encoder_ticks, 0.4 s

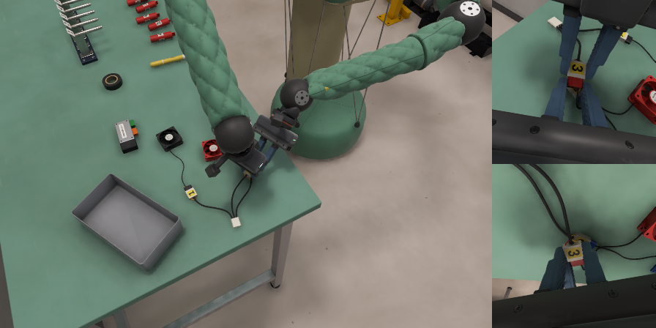R joints -43 126 8 90 135 -59 56, 718 -639 898, -11 18 -98, -85 -53 -1, 23. L joints 78 -19 -95 69 43 -42 49, 700 -611 890, 41 -67 -61, -85 -53 0, 20. Torso joints 637. Camera 1213 -788 1720, -53 15 -84, 32 95 -3
1557,3482,2135,3071,3581,1382,2689,23,2937,1832,962,2831,2539,1565,2601,20,637

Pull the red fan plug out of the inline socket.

1557,3482,2135,3071,3581,1382,2689,0,2937,1836,963,2838,2536,1563,2604,0,637
